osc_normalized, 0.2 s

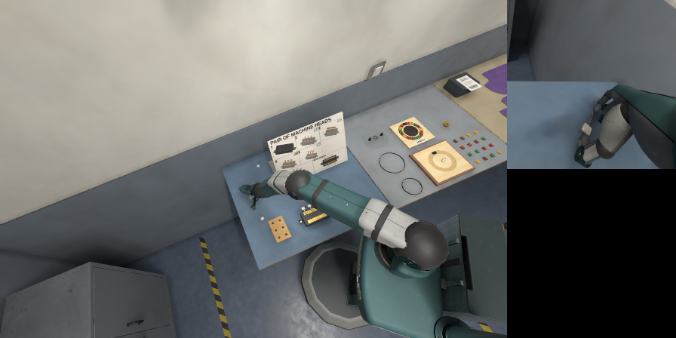R 663 -224 0, -1 -3 -100, 94 -33 0, 33, tips 15 13 110, 15 80 110, 6 44 74. Base. Camera 337 203 1205, 25 -43 -87, -95 -29 -13

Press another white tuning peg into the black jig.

[-0.003, -0.005, -0.005, 0.000, 0.000, 0.000, 0.30, 0.000, 0.000, 0.000, 0.000, 0.000, 0.000, 0.000, 0.000, 0.000, 0.000, 0.000, 0.000]
